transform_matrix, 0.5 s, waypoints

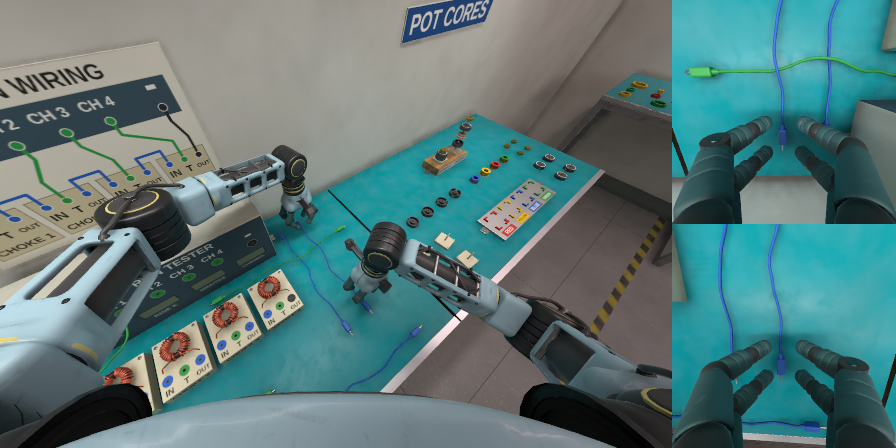R 350 -71 61, 3 9 -100, 61 -79 -5, 24, tips 19 -20 131, 19 20 131, -19 20 131, -19 -20 131. L 572 114 66, -2 0 -100, -58 82 1, 24, tips 19 20 131, 19 -20 131, -19 -20 131, -19 20 131. Base. Head 0 53. Camera 129 -1 630, 60 0 -80, 0 -100 0
right matrix: 0.795 0.606 0.028 0.350 0.601 -0.794 0.089 -0.071 0.076 -0.054 -0.996 0.061; gripper: 0.024; thumb: 0.019 -0.020 0.131; index: 0.019 0.020 0.131; middle: -0.019 0.020 0.131; ring: -0.019 -0.020 0.131
left matrix: -0.816 -0.578 -0.016 0.572 -0.578 0.816 0.000 0.114 0.013 0.009 -1.000 0.066; gripper: 0.024; thumb: 0.019 0.020 0.131; index: 0.019 -0.020 0.131; middle: -0.019 -0.020 0.131; ring: -0.019 0.020 0.131
base: 0.000 0.000 0.000
head: -0.001 0.920

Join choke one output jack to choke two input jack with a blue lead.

right matrix: 0.792 0.610 0.001 0.341 0.610 -0.792 0.005 -0.069 0.004 -0.003 -1.000 0.025
left matrix: -0.817 -0.577 -0.001 0.578 -0.577 0.817 0.001 0.113 0.000 0.001 -1.000 0.024; thumb: 0.019 0.021 0.131; index: 0.019 -0.020 0.132; middle: -0.019 -0.021 0.131
head: -0.002 0.919
